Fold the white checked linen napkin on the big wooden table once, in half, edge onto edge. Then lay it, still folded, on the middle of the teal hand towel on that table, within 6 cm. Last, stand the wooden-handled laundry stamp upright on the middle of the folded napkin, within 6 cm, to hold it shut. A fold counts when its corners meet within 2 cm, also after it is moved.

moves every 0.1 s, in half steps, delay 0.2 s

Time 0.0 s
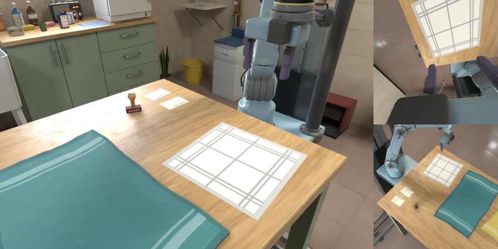C531 R542545368500600501433500574072e559505446

hold
R496506498502494500500
R490514497504484498493
R482524496508472495500
R476532496512462495493
R471540493514454495500
R467542493516450495495
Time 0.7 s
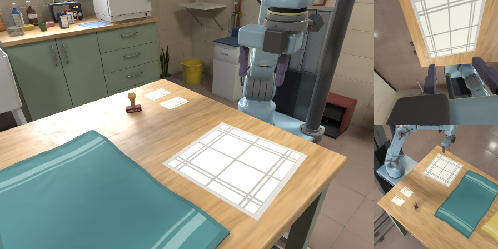C531 R539549368502600505422498563063e557506444

R465544491516448495500
R467544491515448493494
R467544493515448493500
R465544493514448495494
R463544491514448499500
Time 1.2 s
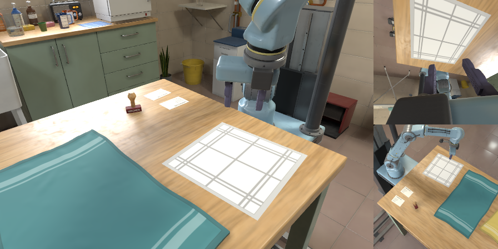C531 R530560365502598521402498519048e550513434

R463544491516448502495
R463544491517448506500
R463542491513448509494
R463542489513448507500
R463542489515448507496
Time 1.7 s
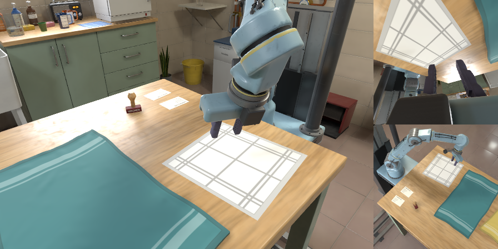C531 R520572363487594533405498469035e546519425

R465538489513452507500
R469536491513456507500
R473528492511466505500
R484520496506476503500
R490512497502486502500
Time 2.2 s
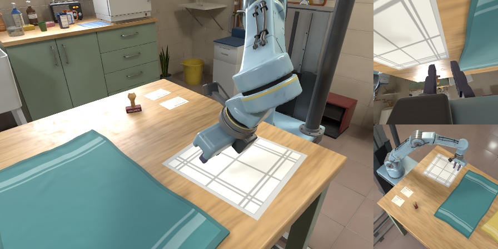C531 R510583360466588534428500430027e545523421

R496504498500496502497
hold
hold
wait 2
R500516502
R500536504
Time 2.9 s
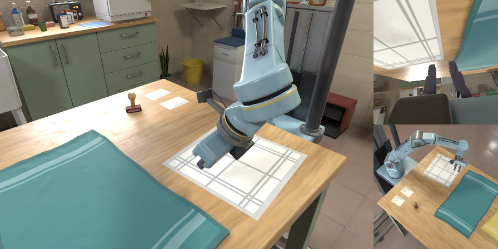C531 R508585360462587533434500425024e544524420

R501546506
R501546506
R500540504
R500534502
R500528502
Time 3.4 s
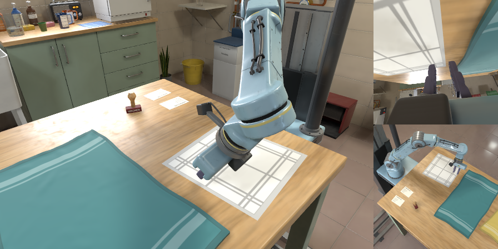C531 R508594361462586533434500425024e543525419

R500524500
R500514500
hold
hold
R500502500
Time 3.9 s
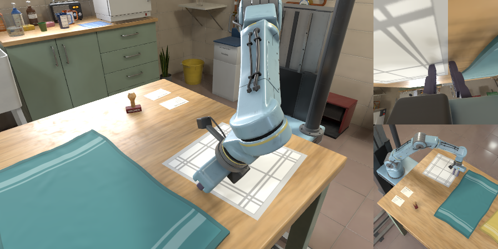C531 R508601361462586533434500425024e542527418

hold
R500504500
hold
R500504500500502500496
R500506500
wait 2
R500506500500498498495
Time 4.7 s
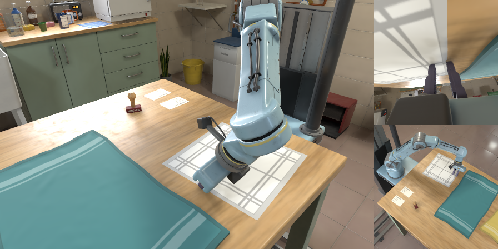C531 R508601361462586533434499425020e542527418

R500504500
hold
R500506500
R500506500502502500495
hold
R500504500500500500500
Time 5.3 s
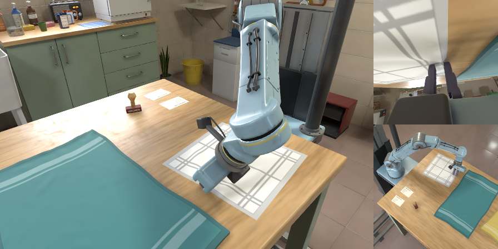C531 R508601361462587532434500425015e542527418

hold
R500506500500500500497
hold
hold
hold
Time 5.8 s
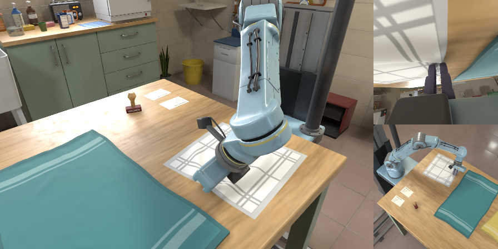C531 R508601361462586533434500425004e542527418

R500504500500500498495
hold
R500506500
hold
hold
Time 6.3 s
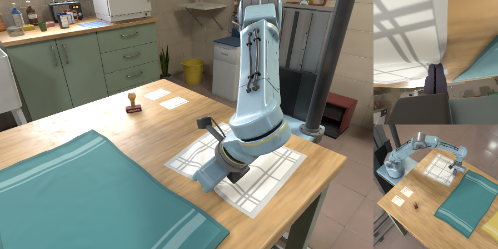C531 R508601361463587533434500425001e542527418

hold
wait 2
R502492502493500507500
R505480506485500513500
R509464509478500520500
R509458509474498523500
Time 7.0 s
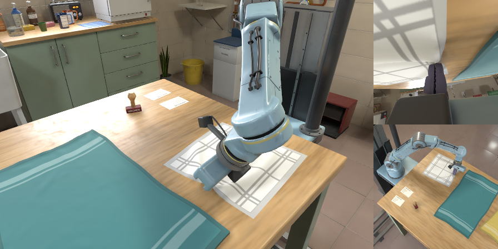C531 R509600361459586530434494425001e543526419

R513458511472498525500
R513462515472500525500
R516468517472500523500
R516470517472500525500
R518472518474500525500
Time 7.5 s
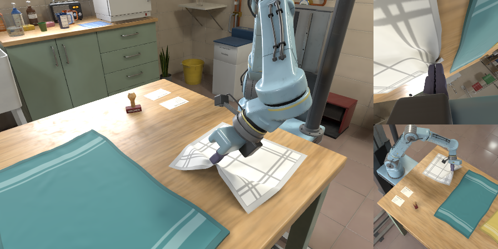C531 R512589365441580508439462430001e551514431

R520474518474502525500
R518476520472502525500
R520478522474500523500
R527472532474500523500
R538468541472500523500
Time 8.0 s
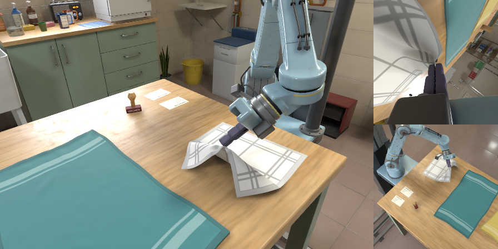C531 R516582370424564489452432444001e559507443

R541474546478500520500
R541482546483500516500
R536490539489502511500
R527496532
R514500517
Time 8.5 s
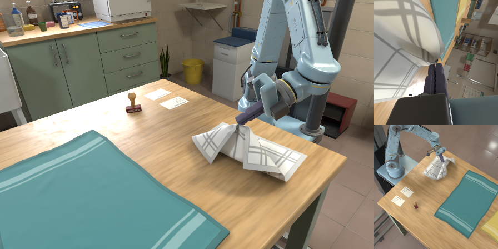C531 R527575382414545477466415461001e566502455

R503502506500500500500
hold
hold
hold
hold
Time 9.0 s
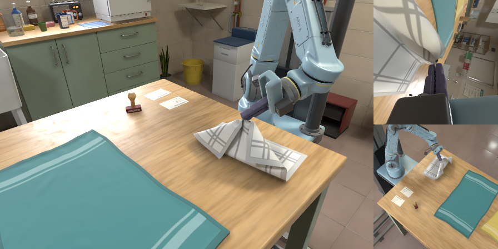C531 R529575385413544477467414462001e567501458

hold
hold
hold
R502500502
R513508513
R525516528
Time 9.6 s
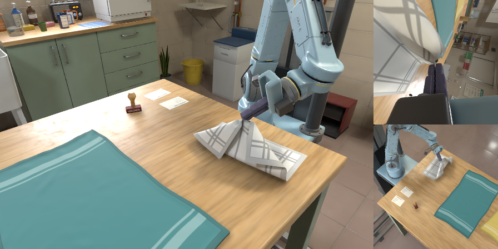C531 R529575385413544477467414462001e567501458

R534526539
R540534544502500498500
R540544544504500496500
R536552541508500495500
R527558532507500493500
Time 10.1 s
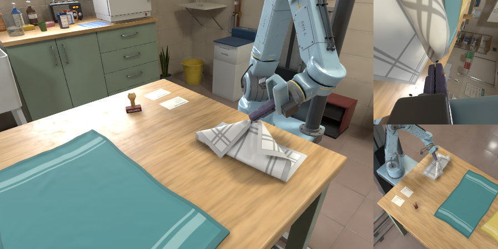C531 R537582394414545477466414461001e569500460

R522560524505502493500
R514550517506502495500
R509538511
R505518506
hold
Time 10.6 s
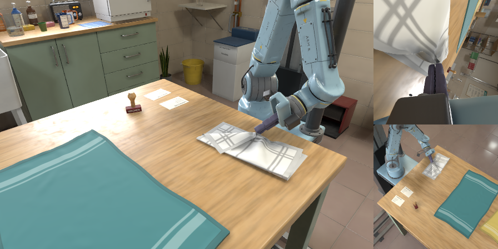C531 R543597401415550480462418457001e571503453

hold
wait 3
R502498500500500500513
R508494501502498498516
R520482504504496496500
R527470506505494491509
